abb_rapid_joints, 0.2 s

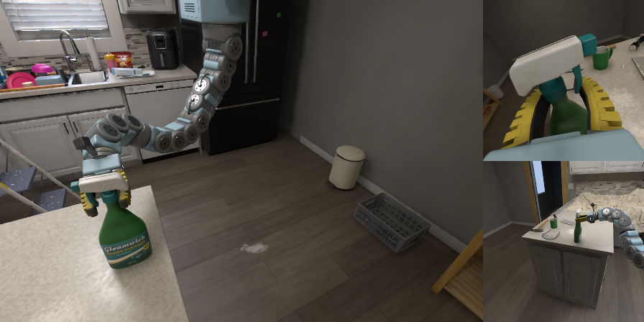R joints 65 15 -2 21 58 -27 135, 666 -503 196, 97 -2 -25, -2 -100 -1, 47. Torso joints 413. Camera 1127 -414 568, -74 38 -55, 44 90 1
MoveAbsJ [64.7,15.2,-2.1,20.8,57.5,-26.5,135.3], vmax, fine, tool0;
g_MoveTo 46.7;
Set_torso [413.2];

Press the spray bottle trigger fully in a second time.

MoveAbsJ [64.4,15.1,-1.9,21.0,57.2,-26.7,135.5], vmax, fine, tool0;
g_MoveTo 33.0;
